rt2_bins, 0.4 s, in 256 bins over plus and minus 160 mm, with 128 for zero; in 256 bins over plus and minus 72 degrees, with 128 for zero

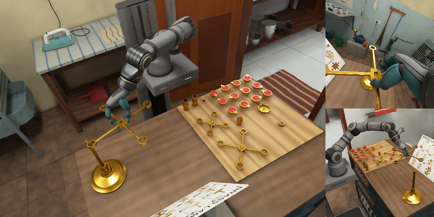R 497 -333 303, 37 -10 -93, -26 -97 0, 27, tips 13 19 104, 18 59 105, 3 57 105. Base. Camera 1013 -363 830, -66 24 -71, 44 89 -12

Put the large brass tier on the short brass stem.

0 114 62 118 128 128 106 216 128 128 128 128 128 128 128 128 128 128 128 128
